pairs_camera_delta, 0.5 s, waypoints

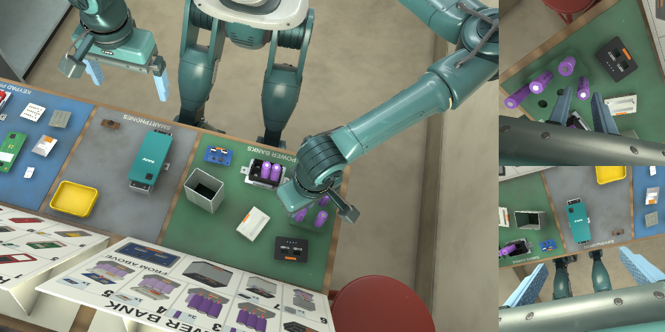R -206 -141 689, -4 44 90, -97 -25 8, 110. L 103 82 800, -4 44 90, -87 44 -25, 30. Base. Camera 815, 4 -44 -90

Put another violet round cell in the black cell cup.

R: position x=+0 y=+0 z=+0 | L: position x=+0 y=+1 z=+0 rotation rx=-0.1 ry=-0.4 rz=+0.1 grip=-19 | base forward=+0 left=+0 turn_left=+0.0
